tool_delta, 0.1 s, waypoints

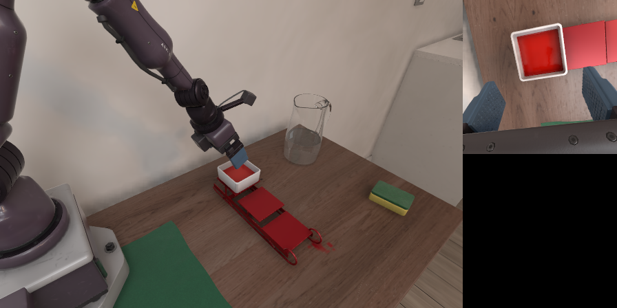R -13 359 489, 33 91 26, 62 0 -78, 94. Camera 1320, 0 61 80, 100 0 0

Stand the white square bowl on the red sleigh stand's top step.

done
